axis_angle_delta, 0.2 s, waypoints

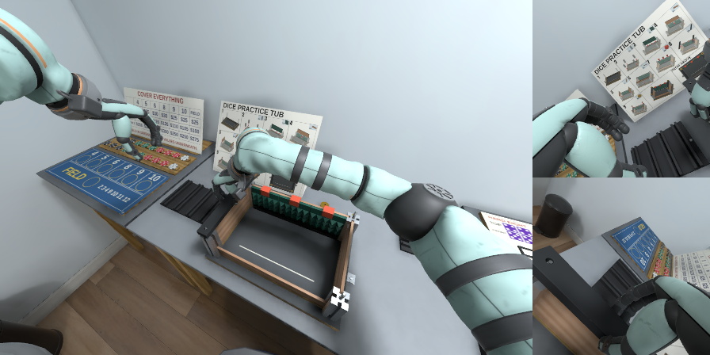R 464 197 146, 0 -2 -100, 26 96 -2, 25, tips 13 20 104, 21 57 106, 5 57 105. L 429 332 322, 0 0 -100, -100 0 0, 40, tips 13 -13 105, 20 -65 106, 6 -66 106. Base. Camera 169 20 517, 72 17 -67, 20 -98 -3

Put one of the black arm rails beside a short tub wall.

right position: 0.1 0.0 -0.4; rotation: -0.88 0.45 0.18 0.2; gripper: 1.0; thumb: 0.2 1.9 -0.5; index: -0.1 -1.0 -0.3; middle: 0.0 -0.8 -0.3
left position: 0.0 0.0 0.0; gripper: 4.1; thumb: 0.0 0.0 0.0; index: 0.0 0.0 0.0
base: 0.0 0.0 0.0
